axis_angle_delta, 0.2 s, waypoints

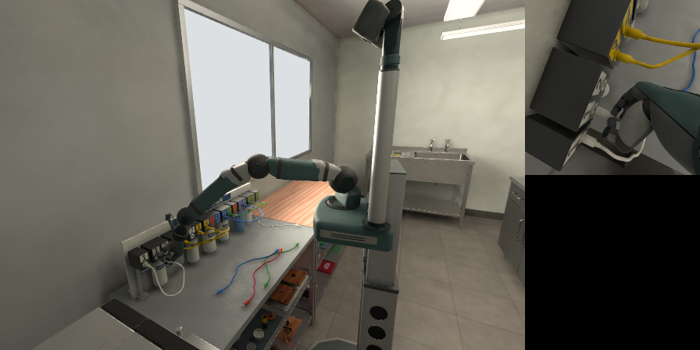R 752 317 170, 54 65 -53, -9 -59 -81, 0, tips 17 37 104, 19 53 106, 6 44 70. Base. Camera -2 1002 768, 36 -90 -25, -93 -37 -4

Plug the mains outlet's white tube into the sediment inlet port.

position: 1.7 0.0 0.2; rotation: 0.88 -0.35 -0.33 0.4; thumb: 0.3 1.9 -1.1; index: 0.4 -1.8 -1.3; middle: 0.0 0.0 -0.3
